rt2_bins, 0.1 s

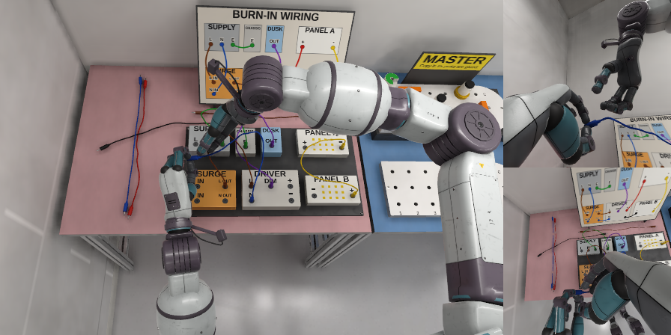R 647 126 371, -33 69 -65, 56 -41 -72, 28, tips 22 34 153, 34 82 154, 9 83 154. L 660 176 305, 84 -36 -41, -52 -28 -81, 0, tips 26 -45 133, 31 -69 135, 9 -56 78. Base. Camera 216 198 1201, 38 -18 -91, -28 -96 7

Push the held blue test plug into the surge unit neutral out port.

0 133 129 127 128 128 128 195 128 128 128 128 128 128 128 128 128 128 128 128 128 128 128 254 128 128 128 128 128 128 128 128 128 128 128 128
